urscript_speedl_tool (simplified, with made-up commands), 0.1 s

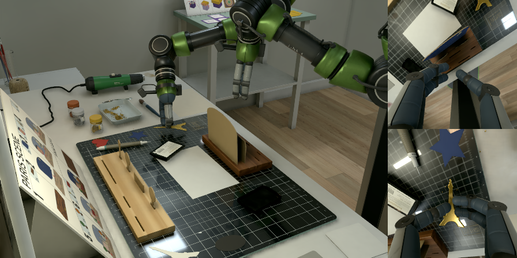R -79 606 1140, 2 99 -10, -16 11 98, 3, tips 0 -11 130, 12 9 131, -12 10 131. L 128 435 1020, -8 100 -4, 25 6 97, 13, tips 0 15 145, 12 -15 147, -12 -15 147. Base. Camera 634, 0 47 88, 100 0 0

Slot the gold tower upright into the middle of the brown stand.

right: speedl(in_tool([0.000, 0.000, 0.000, 0.00, 0.00, 0.00]), a=5)
right: rq_move(255)
right: set_thumb([0.000, 0.000, 0.000])
right: set_index([0.000, 0.000, 0.000])
right: set_middle([0.000, 0.000, 0.000])
left: speedl(in_tool([0.000, 0.000, 0.000, 0.00, 0.00, 0.00]), a=5)
left: rq_move(228)
left: set_thumb([0.000, 0.000, 0.000])
left: set_index([0.000, 0.000, 0.000])
left: set_middle([0.000, 0.000, 0.000])
set_base([0.000, 0.000, 0.00])
